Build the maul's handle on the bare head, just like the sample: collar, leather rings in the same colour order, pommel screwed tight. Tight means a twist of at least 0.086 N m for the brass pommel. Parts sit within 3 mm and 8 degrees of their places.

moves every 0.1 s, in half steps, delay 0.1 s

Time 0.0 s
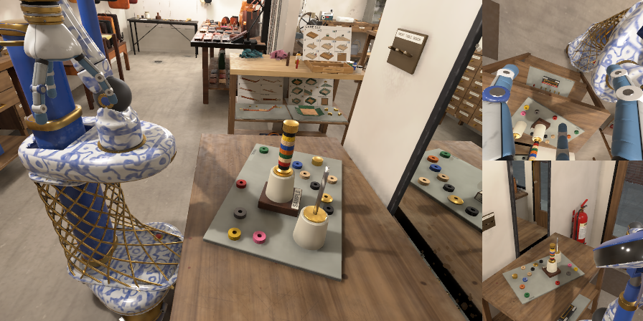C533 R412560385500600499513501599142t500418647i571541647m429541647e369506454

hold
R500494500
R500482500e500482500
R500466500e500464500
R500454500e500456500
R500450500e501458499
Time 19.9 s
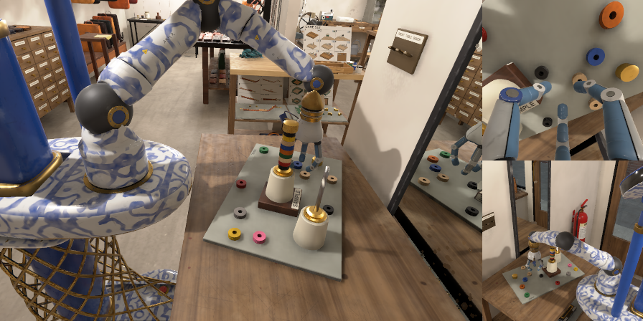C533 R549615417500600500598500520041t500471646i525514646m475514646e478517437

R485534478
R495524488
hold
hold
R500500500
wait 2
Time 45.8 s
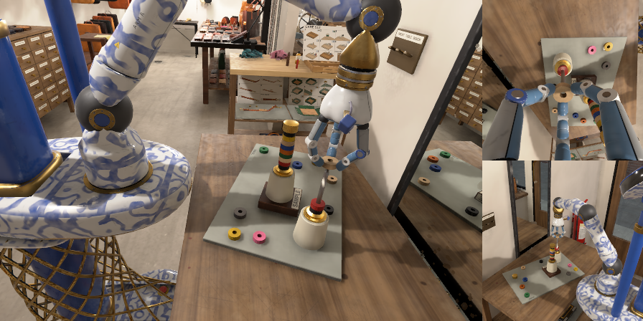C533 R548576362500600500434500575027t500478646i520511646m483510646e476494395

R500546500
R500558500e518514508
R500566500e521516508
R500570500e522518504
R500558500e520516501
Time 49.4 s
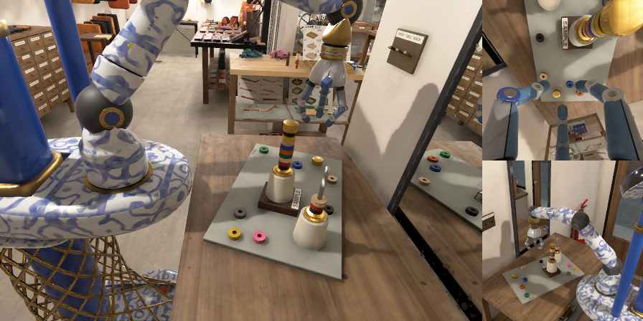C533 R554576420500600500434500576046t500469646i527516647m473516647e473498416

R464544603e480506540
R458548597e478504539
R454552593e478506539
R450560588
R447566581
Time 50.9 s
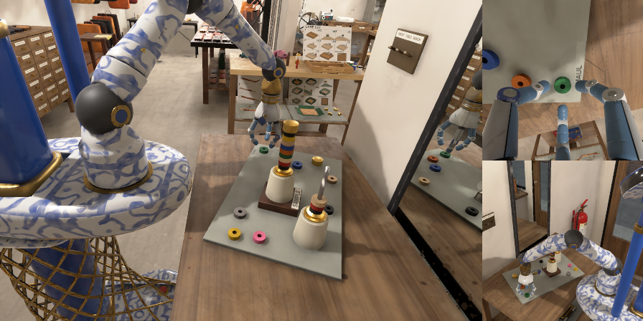C533 R528620462500600500434500575047t500469646i527516647m473516647e467509439

hold
R499516499
R500532500
R501536499
R500528500t500502500i498498500m503498500
R500514500500500500500t500504500i496497500m504497500
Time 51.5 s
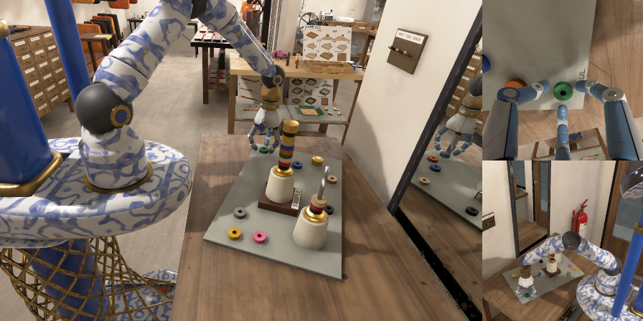C533 R528627462500600500434500575044t500470646i526515647m474515647e469512441

R500504500t500504500i496497500m504497500
Rt500504500i495498500m505498500
Rt500504500i495498500m505498500
Rt500504500i495498500m505498500
Rt500504500i495497500m505497500
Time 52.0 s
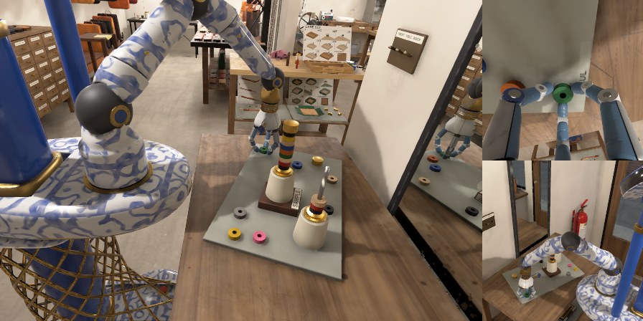C533 R529627462500600500434500575032t500475646i520512647m480512647e469512441

Rt500500501i499499499m501499499
Rt500504498i493495496m507496496
Rt500510496i487492493m513492493
R500496500t500513494i483491492m516491492
R500478500
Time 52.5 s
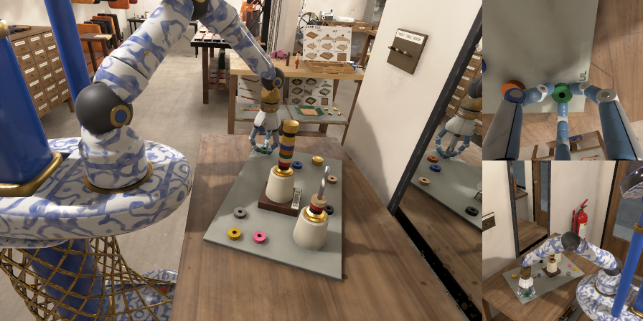C533 R528626462500600500434500575028t500477646i519510646m482511646e469512441

R500456497
R501428489
R504404480e470456470
R506392465e469452463
R508392452e474452453
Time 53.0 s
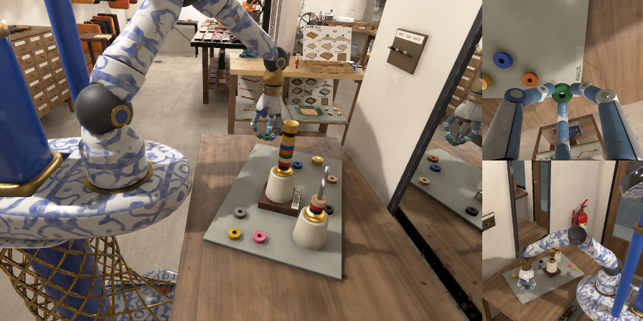C533 R529603457501600501434500575028t500477646i519511646m482511646e463502433

R512396438e480456448
R515400427e481460447
R517406420e486466448
R518412413
R519418407
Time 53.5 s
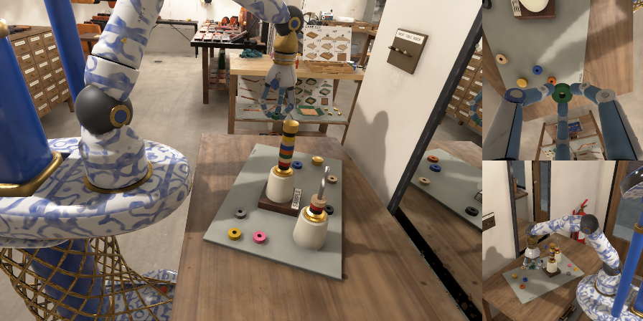C533 R533580438501600501434500575028t500477646i519511646m482511646e458491419

R517424403
R519432399
R522438396
R522446393e508496474
R521452389
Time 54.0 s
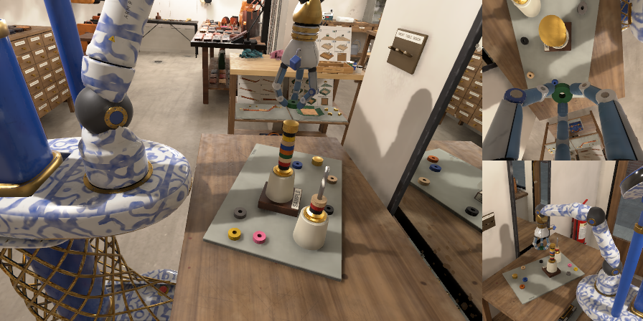C533 R538562411500600501434500576028t500477646i519511646m482511646e458487407

R523464385
R523476382
R523492382
R523508382
R521526389e545520481
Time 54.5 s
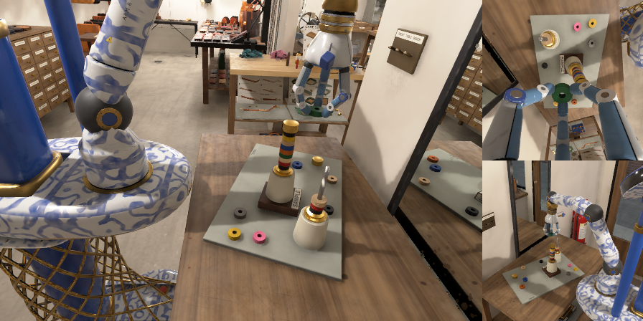C533 R545558376499600500434499575028t500477646i519511646m482511646e466489400

R520536400i484492492m514490493e545522481
R515536427499500499500e533518483
R509530451e522512488
R503516476
R502506493
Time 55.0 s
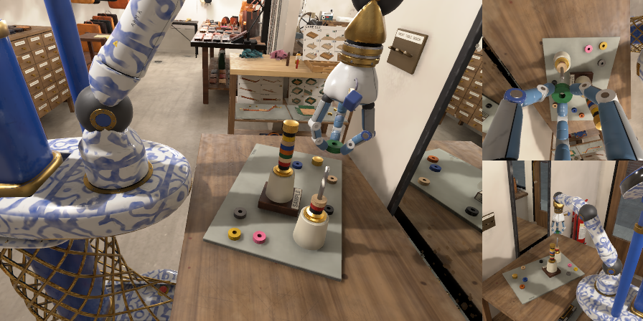C533 R548565361499600500434499575028t500477646i518511646m481510646e475494396

hold
hold
hold
R499518501
R497538503
R498546504
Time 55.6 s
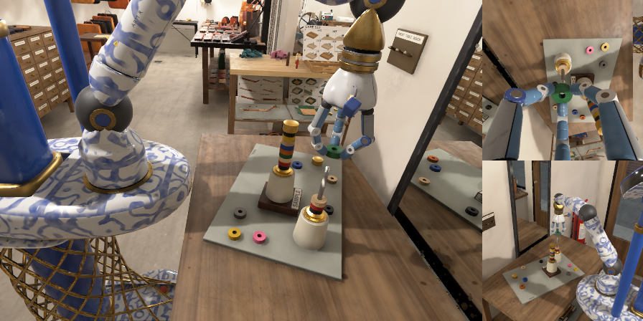C533 R548570361500600500434500575028t500477646i518511646m481510646e475494396

R499542501
R500536500
R500534500
R500540500t500512495i485491493m515492493
R499548501e514510506
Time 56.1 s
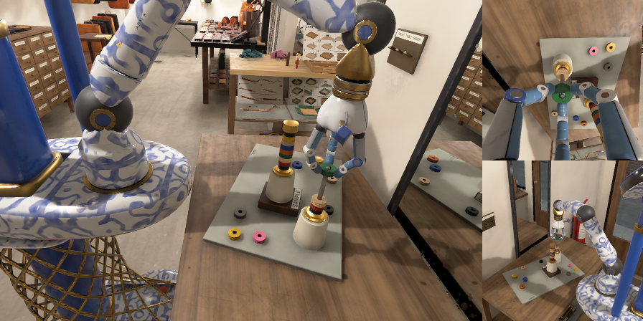C533 R548581362500600500434500575028t500477646i518511646m481510646e477496396

R500556500e518514508
R500562500e521516505
R500554500e518514502
R500538500e513510502
R500518500
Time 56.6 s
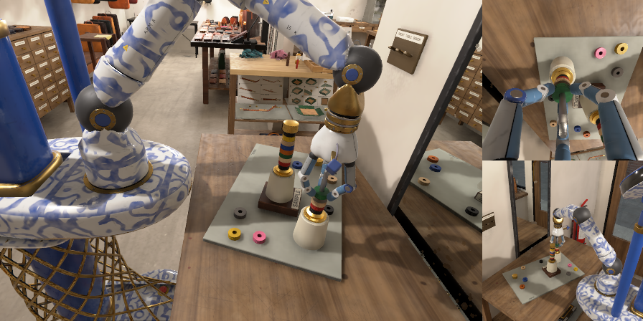C533 R548595362500600500434500575028t500477646i519511646m482511646e482499398

R500506500
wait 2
Rt500509496i488493494m511493495
Rt500503499i496498499m504498499
Rt500499500i501500500m499500500
Rt500499500i501501500m499501500
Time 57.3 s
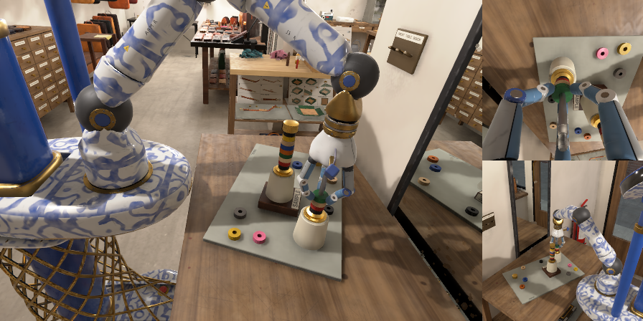C533 R548596362500600500434500575029t500477646i519511647m481511646e482499398

Rt500498500i501501500m499501500
Rt500498500i502501500m498501500
Rt500496500i503502500m497502500
Rt500498500i503502500
Ri503502500m497501500
Rt500499500m498501500
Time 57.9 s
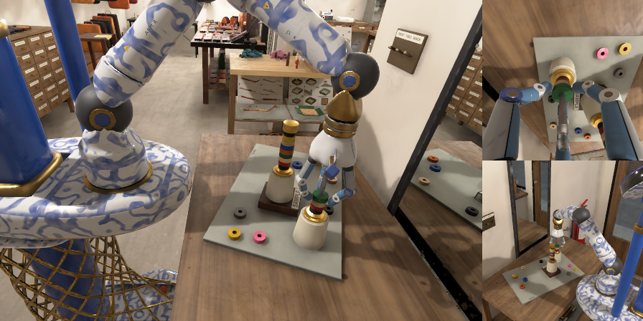C533 R548596362500600500434500575039t500472646i524514647m476514647e483499398

R500494500t500498500i503501500m497501500
R500474500t500496500i503502500m497502500
R501452504
R517446525m498501500
R537456550
